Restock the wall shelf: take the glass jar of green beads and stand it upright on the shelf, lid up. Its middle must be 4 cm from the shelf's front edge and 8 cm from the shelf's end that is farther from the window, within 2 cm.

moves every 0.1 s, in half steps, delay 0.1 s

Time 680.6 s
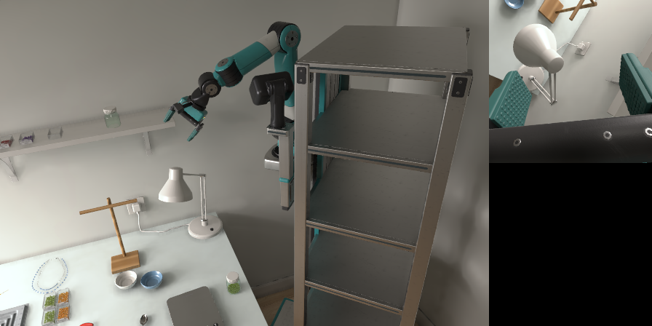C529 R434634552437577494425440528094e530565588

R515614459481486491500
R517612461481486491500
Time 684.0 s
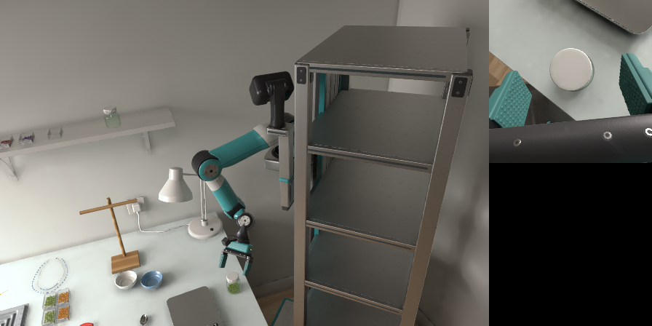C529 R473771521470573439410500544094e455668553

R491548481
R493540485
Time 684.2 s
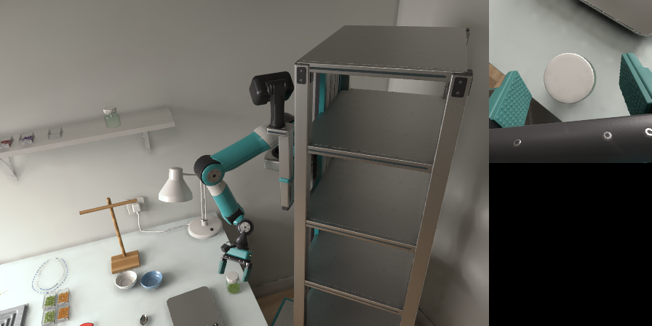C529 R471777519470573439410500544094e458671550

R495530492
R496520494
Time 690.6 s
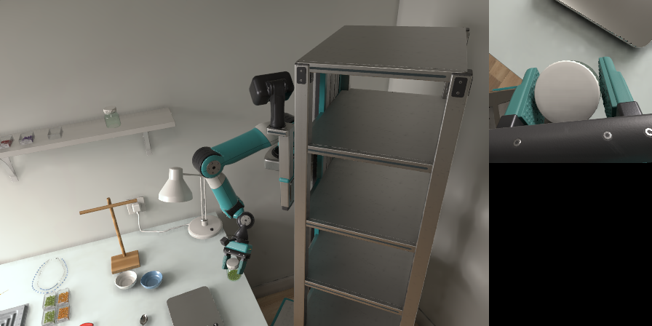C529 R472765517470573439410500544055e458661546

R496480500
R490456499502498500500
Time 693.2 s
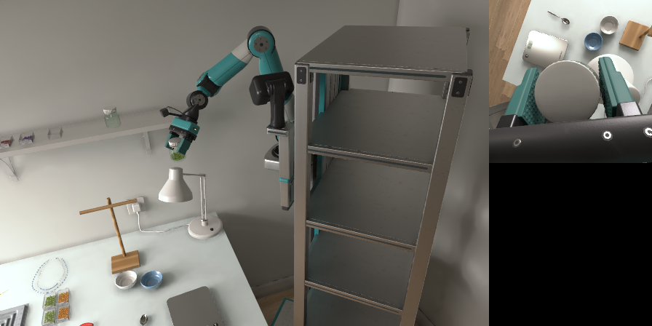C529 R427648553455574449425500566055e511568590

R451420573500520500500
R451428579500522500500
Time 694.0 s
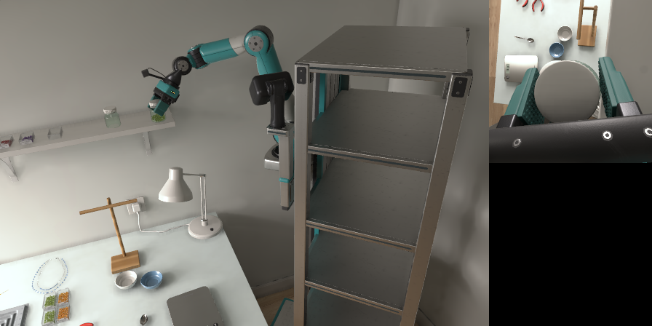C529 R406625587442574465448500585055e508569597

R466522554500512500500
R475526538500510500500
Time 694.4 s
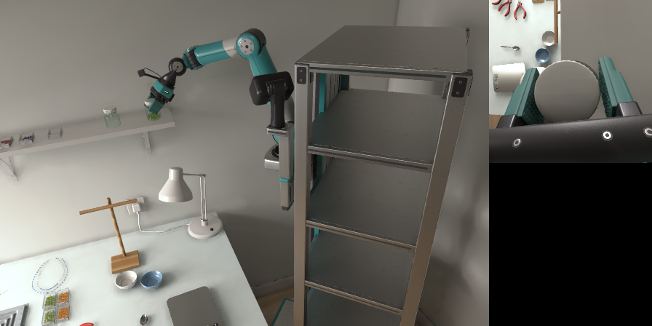C529 R398630600439573471457500590055e500572602

R496508506
hold
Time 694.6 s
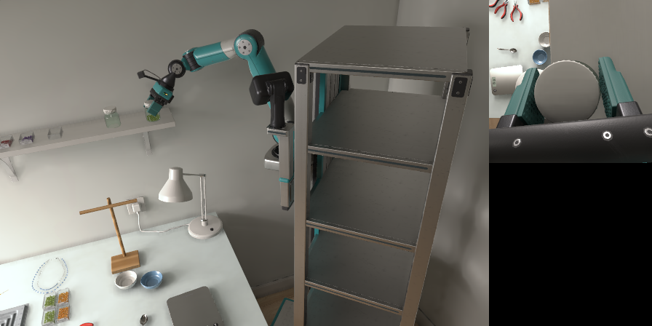C529 R397631601439573471457500590055e500572602

hold
hold
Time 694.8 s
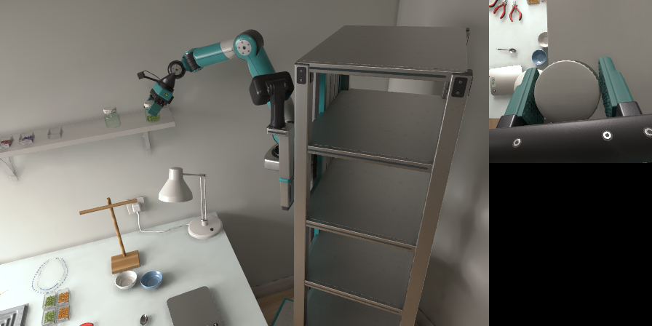C529 R397631602438573471457500591055e499572602

R500504500
R500508500500502500500
R500510500
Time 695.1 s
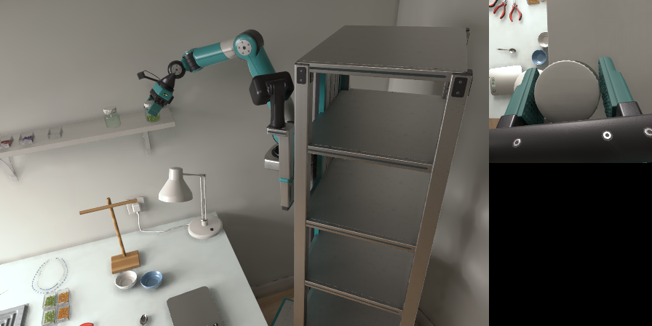C529 R397631601438573471457500590055e499573602

R500508498
hold
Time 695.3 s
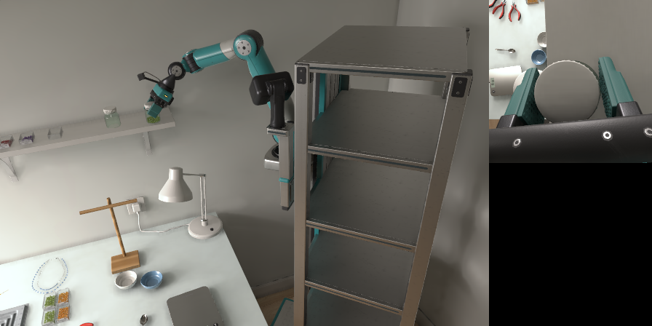C529 R397633602438573472458500591055e499573602

R500506500500500500539
hold
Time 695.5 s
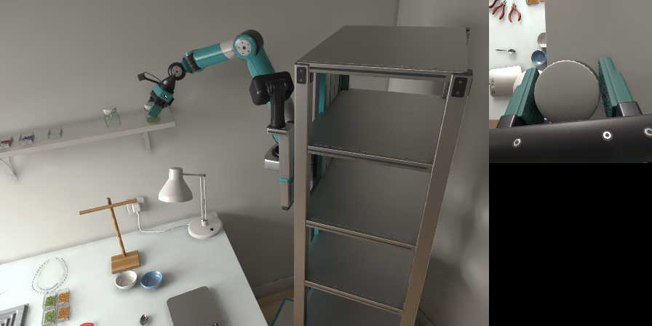C529 R397633601438573472458500591055e499573602

hold
hold
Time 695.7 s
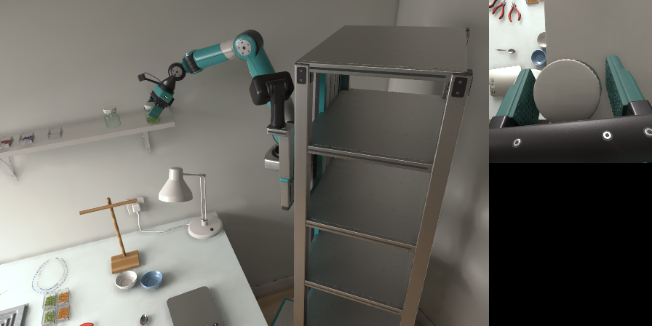C529 R397633602438573472458500591078e499573602

R502498500
R510492505
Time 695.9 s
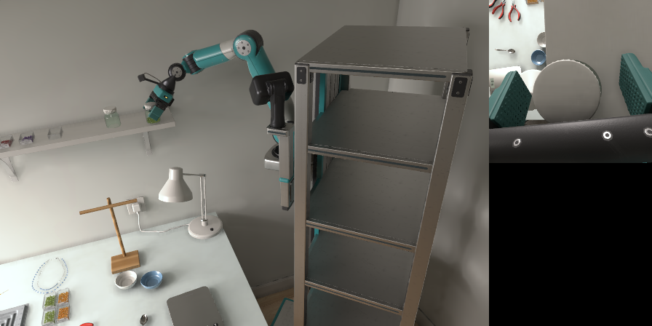C529 R397634602438573472458500591094e499573602

R521482509
R535472516
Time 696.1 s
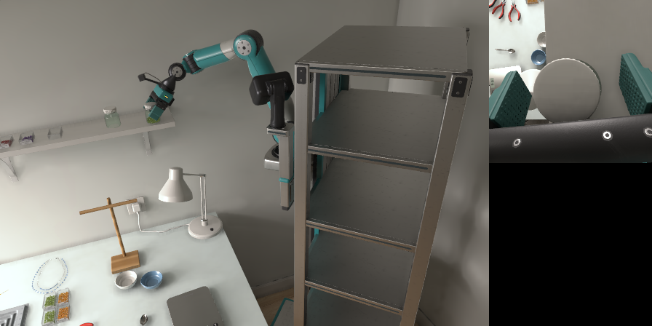C529 R398633602438573472458500591094e500572602

R547464521
R556456526
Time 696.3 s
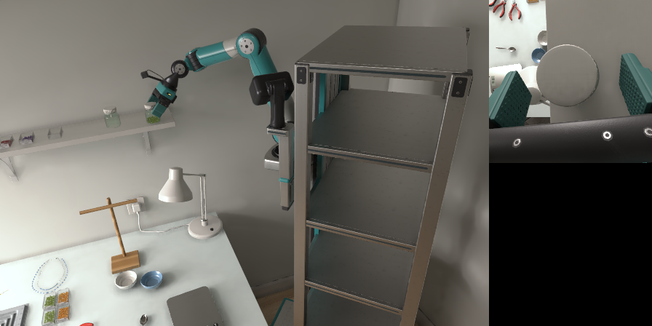C529 R403629604438573472458500591094e505570602

R560454528
R558456528
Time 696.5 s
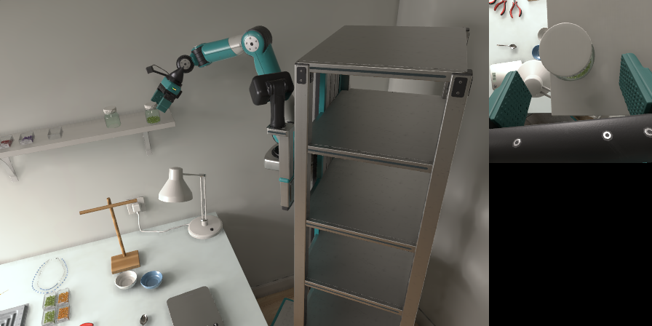C529 R407626606438573472458500591094e508569601

R549462523
R539468519
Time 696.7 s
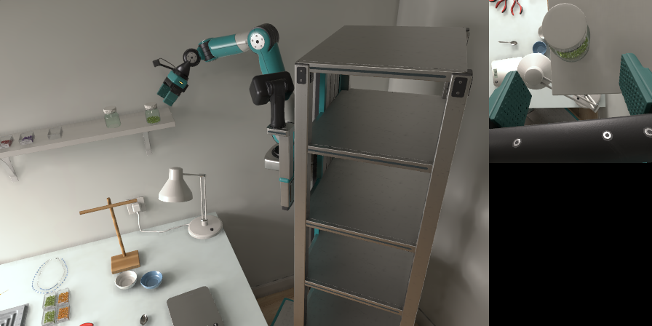C529 R413621609438573472458499591094e514568600

R529476514
R518488507
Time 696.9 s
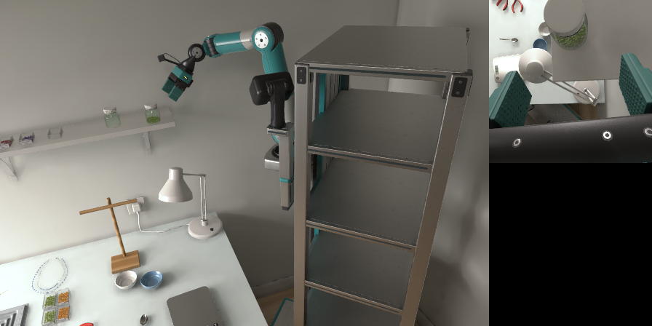C529 R418618611438573472458499591094e517567600

hold
hold
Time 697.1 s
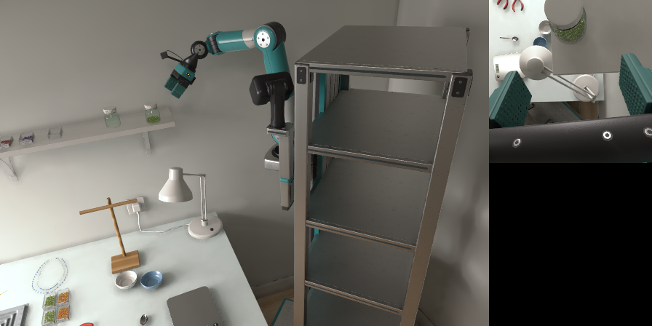C529 R420616612438573472458500591094e519566599

hold
hold
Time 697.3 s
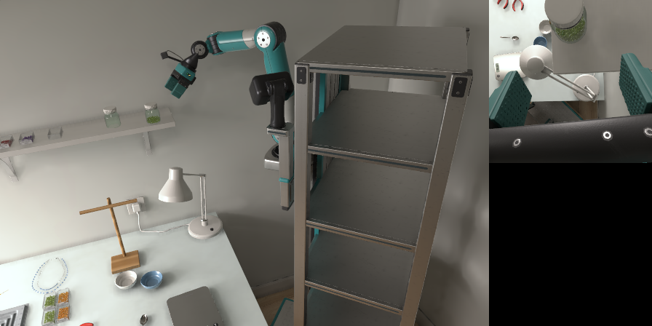C529 R420616612438573472458500591094e519566599

hold
hold
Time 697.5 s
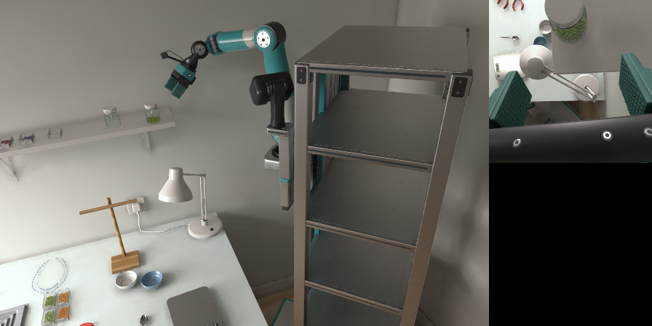C529 R420616612438573472458500591094e519566599

hold
hold
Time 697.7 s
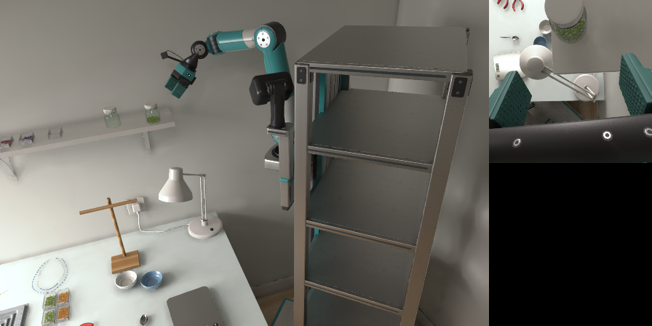C529 R420616612438573472458500591094e519566599

hold
hold
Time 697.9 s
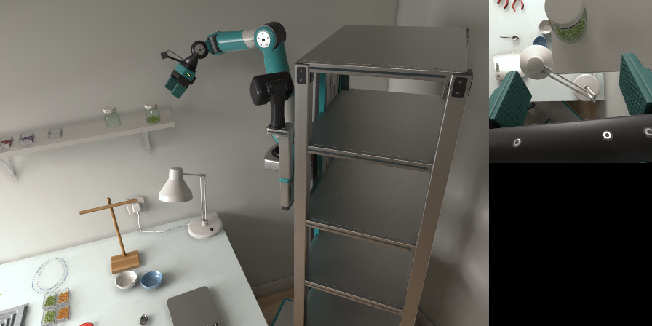C529 R420616612438573472458500591094e519566599

done
